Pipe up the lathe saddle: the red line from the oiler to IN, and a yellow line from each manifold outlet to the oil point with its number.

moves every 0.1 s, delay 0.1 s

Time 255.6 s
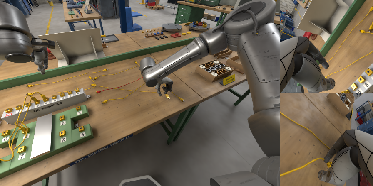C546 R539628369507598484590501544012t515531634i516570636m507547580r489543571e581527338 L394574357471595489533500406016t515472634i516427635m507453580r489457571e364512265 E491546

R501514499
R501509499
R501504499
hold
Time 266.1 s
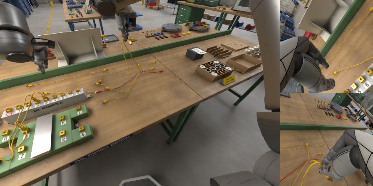C546 R485549389500600504537496593000t517542635i518557636m507547576r489544567e558493326 L394574357471595489533500406016t515472634i516427635m507453580r489457571e364511265 E491546

R471472507503493502500t501509497
R480479504502495502500t501509497
R489487502t501509497
R496493501501499501500t501509498
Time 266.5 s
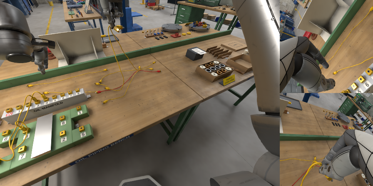C546 R472538393497600506528495596000t517541635i518557636m507547576r489544567e548492324 L394574357471595489533500406016t515472634i516427635m507453580r489457571e365512266 E491546

hold
Rt501509497
Rt501509497
Rt501509497
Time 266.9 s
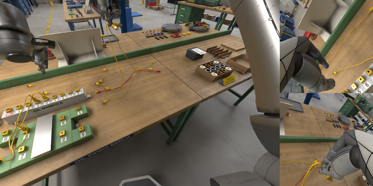C546 R470536393496600507527494596000t517542635i518557636m507547576r489544567e547492324 L394574357471595489533500406016t515472634i516427635m507453580r489457571e365511266 E491546

Rt501509497
Rt501509497
Rt501509497
Rt501509497
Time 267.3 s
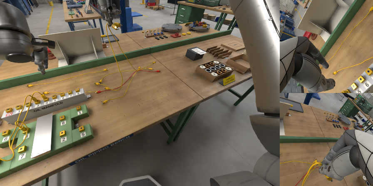C546 R470536393496600507527494596000t517542635i518557636m507547576r489544567e547492324 L394574357471595489533500406016t515472634i516427635m507453580r489457571e365511265 E491546

Rt501509497
Rt501509497
R502499498t501509498
R506501497
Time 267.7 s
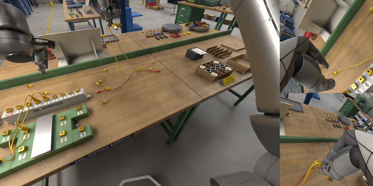C546 R470536393496600507527494596000t517541635i518557636m507547576r489544567e547492324 L394574357471595489533500406016t515472634i516427635m507453580r489457571e365511265 E491546

R512504495t501509497
R523510492499501499500t501509497
R533514489499502498500t501509497
R540518486499502498500t501509497e534499500
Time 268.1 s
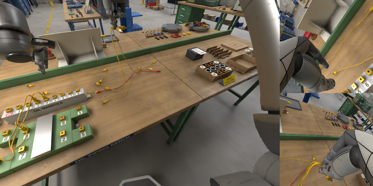C546 R477540391497600507528494596000t517542635i518557636m507547576r489544567e553492325 L394574357471595489533499406016t515472634i516427635m507453580r489457571e365511266 E491546

R545521484498502498500t501509497e537499498
R547522483498503498500t501509497e538501498
R546522483498503498500t501509497e537503497
R546522484497503498500t501509497
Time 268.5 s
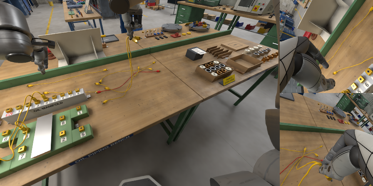C546 R496549385500600506531495595000t517541635i518557636m507547576r489544567e570491324 L394574357471595489533499406016t515472634i516427635m507453580r489457571e364512265 E491546

R547522484497503497500
R548522484498503497500
R547522484498502498500t501509498
R544524485497502498500e531509493
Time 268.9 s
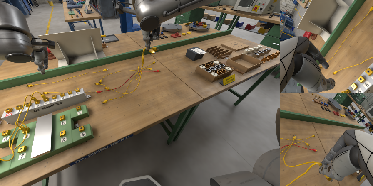C546 R516559378503600503535496594000t517541635i518557636m507547576r489544567e587494321 L394574357471595489533499406016t515472634i516427635m507453580r489457571e364512265 E491546

R540528486497503497500t501509497e525510495
R534534487498503497500t501509497e520513499
R529539489498503497500t501509497
R525544490498504497500t501509497
